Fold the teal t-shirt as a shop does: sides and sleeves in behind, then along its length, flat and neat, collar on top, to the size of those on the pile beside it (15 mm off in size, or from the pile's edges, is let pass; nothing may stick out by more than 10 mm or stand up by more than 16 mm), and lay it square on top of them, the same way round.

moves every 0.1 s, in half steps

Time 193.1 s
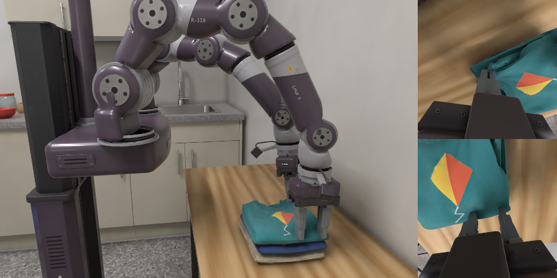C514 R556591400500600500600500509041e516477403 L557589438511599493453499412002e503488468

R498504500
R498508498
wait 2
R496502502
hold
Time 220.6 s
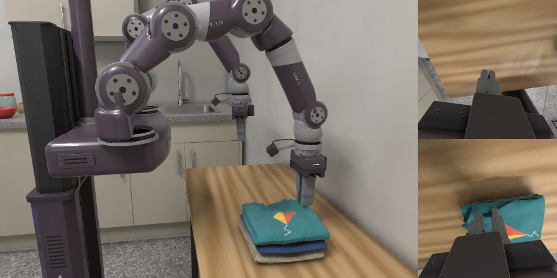C514 R561586430500600500514500401018e521472422 L528563507504600500478501402002e481453504

R494544517
R497544508
R498530504
R498514500
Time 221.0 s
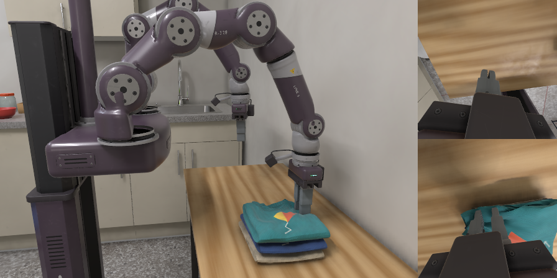C514 R561593432500600500514500401018e523478424 L528563506504600500478501402002e481452504

hold
hold
hold
R496500500
R496490500
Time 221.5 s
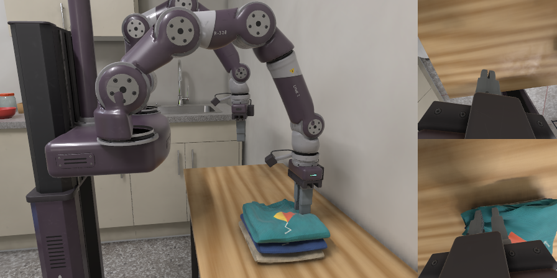C514 R561593432500600500514500401018e523478424 L528563506504600500478501402002e481453504

R496478500
R496466498
R490462499
R480466500
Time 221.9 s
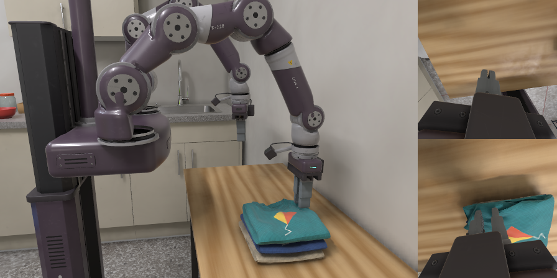C514 R560587432500600500514500401018e521473423 L528563506504600500478501402002e481453504

R464472502
R454476504
R448484504
R448492504
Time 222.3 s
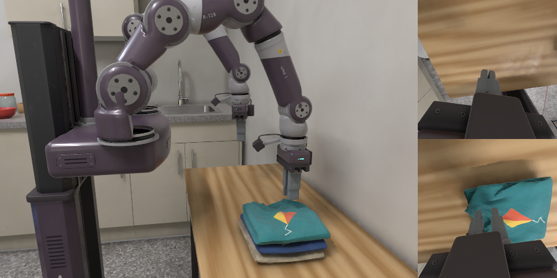C514 R552583433500600500514500401018e516466424 L528563506504600500478501402002e481453504

R448498502
R448500500
R446500501
R446500501
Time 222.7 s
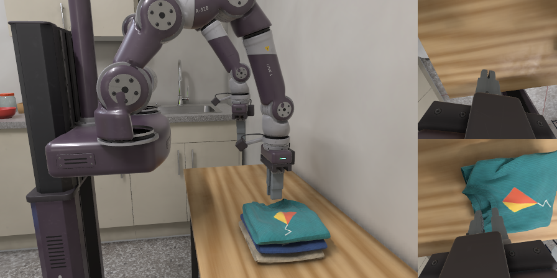C514 R541583433500600500514500401018e512463425 L528563506504600500478501402002e481453504

R448502500
R454502500
R460506499
R464512498
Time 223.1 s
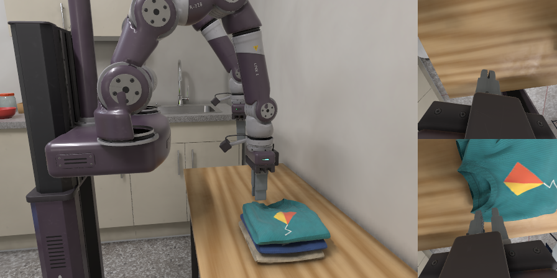C514 R531584433500600500514500401018e508461426 L528563506504600500478501402002e481453504

R468524498
R469536498
R471536497
R475528497
